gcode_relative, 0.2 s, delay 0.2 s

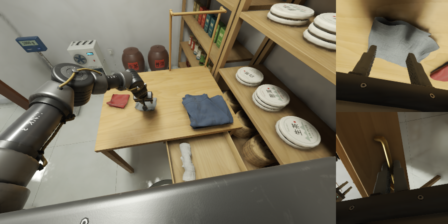R 108 -262 714, 84 0 -54, -54 -2 -84, 8. L 679 51 863, 35 -10 -93, 13 99 -5, 56. Base. Head -9 54. Camera 122 -10 1503, 58 -9 -81, -15 -99 0

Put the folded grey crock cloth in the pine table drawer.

T1 G91 G1 X0.0 Y0.0 Z0.0 A0.0 B0.0 C0.0 S0.0
T2 G91 G1 X2.8 Y0.2 Z-1.0 A0.4 B-0.2 C-1.6 S55.8
